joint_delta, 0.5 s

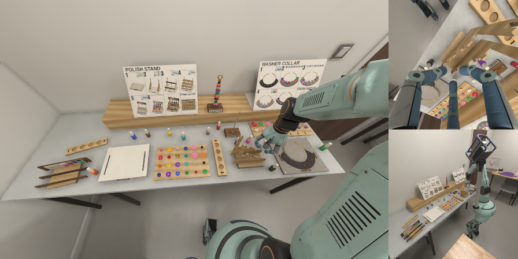R joints 9 16 119 1 39 -34, 403 -63 995, 0 0 -100, 92 40 0, 29, tips 0 -23 146, 19 11 146, -19 11 146. Torso joints 307. Base. Head 9 53. Camera 43 222 1551, 59 10 -80, 16 -99 0

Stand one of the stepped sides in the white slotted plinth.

R496530517502449588501t500500500i500500500m500500500
